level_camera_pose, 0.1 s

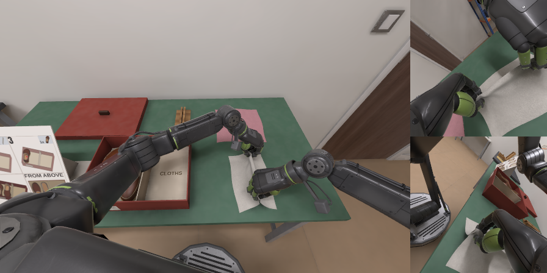R 185 562 210, 0 100 0, -100 0 1, 0, tips 16 43 122, 21 56 126, 4 55 125, -13 50 121, -28 52 109. L 181 562 384, 1 100 0, -100 1 2, 0, tips 17 -42 122, 20 -57 124, 4 -49 125, -12 -49 121, -27 -52 109. Base. Head 14 49. Camera 619, 0 76 65, 100 0 0
R546641303500600500400500501000t500500500i500500500m500500500r500500500l500500500 L545641346501600500400501502000t500500500i500500500m500500500r500500500l500500500 B500500500 E500500

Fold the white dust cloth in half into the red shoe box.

R546639303t501509497i499488496m500497499l500499500 L545639346501600500400501502001t500490496i500506498m500504498l500499500
